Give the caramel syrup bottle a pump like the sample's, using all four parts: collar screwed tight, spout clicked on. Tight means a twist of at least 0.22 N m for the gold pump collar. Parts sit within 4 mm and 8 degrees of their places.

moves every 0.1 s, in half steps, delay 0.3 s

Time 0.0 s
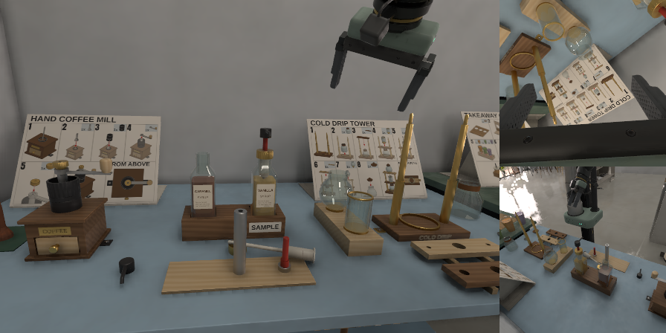C515 R550498376507577563417470546110e622431296

hold
B500503500
B500512500
B500524500
B500536500
B500546500
B501554500
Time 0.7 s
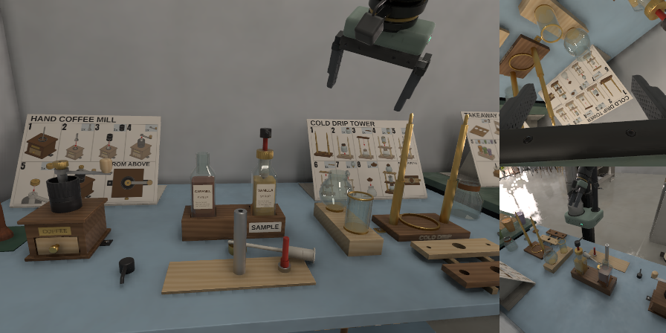C515 R549498376507577563417470546110e620431295

B501559500
B500562500
B500563501
B500562501
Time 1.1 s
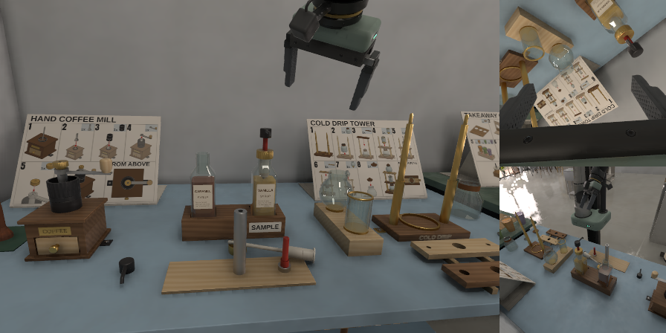C515 R525498374507577563417470546110e601431293

B500558500
B500552500
B501544500
B501534500
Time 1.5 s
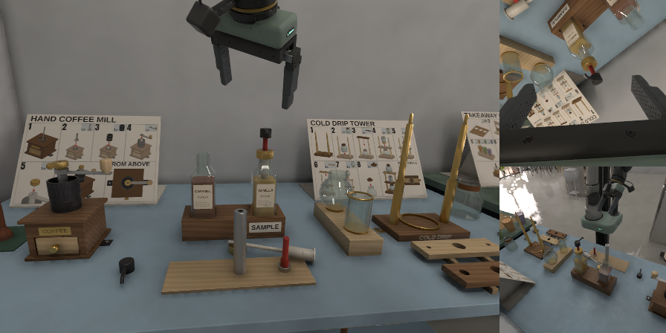C515 R497498370507577563416470546110e573431290

B500523500
B500512500
hold
hold
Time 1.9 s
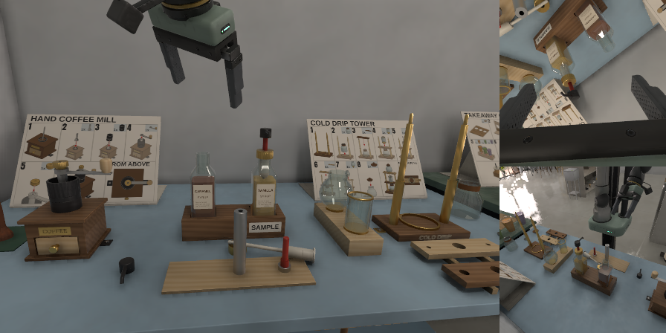C515 R479498368507577563416470546110e553431288

hold
hold
hold
R512516500497506510500
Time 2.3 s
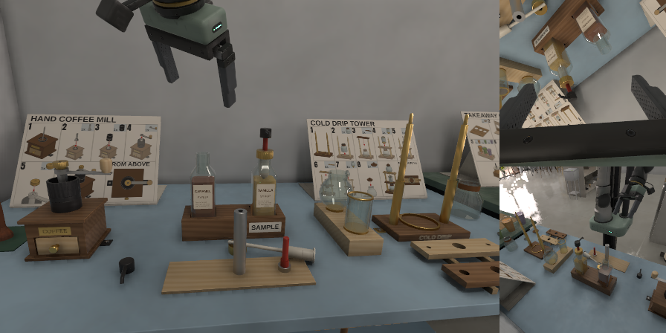C515 R478498368507577563417470546110e550431287

R524536503492512521491
R535550505489514526500
R541558506488516528487
R546562505487518529500
R551564505485518528489
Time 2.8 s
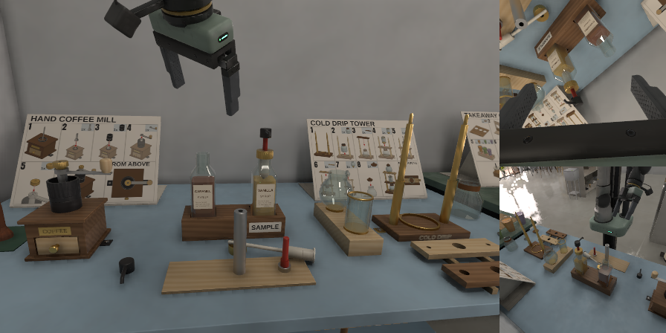C515 R480502368504579561421465551100e552431286

R551564508483518527500
R553564509483518527489
R554564507483520527500
R554564507483520527489
